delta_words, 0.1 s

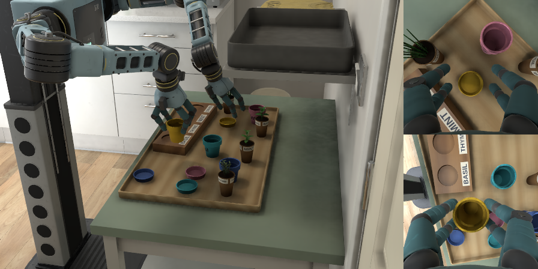R -85 584 1240, 11 96 25, 92 0 -38, 41, tips 19 -28 131, 19 29 131, -19 29 131, -19 -29 131. L 82 643 1493, 38 89 24, 54 0 -84, 65, tips 19 41 131, 19 -41 131, -19 -41 131, -19 41 131. Base. Camera 712, -1 45 90, 100 2 0

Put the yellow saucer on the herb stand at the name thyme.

R right 0 close 15t500507498i500489498m500488497r500512497 L down 4 tipaway 0 open 1t500500500i500500500m500500500r500500500 B500500500
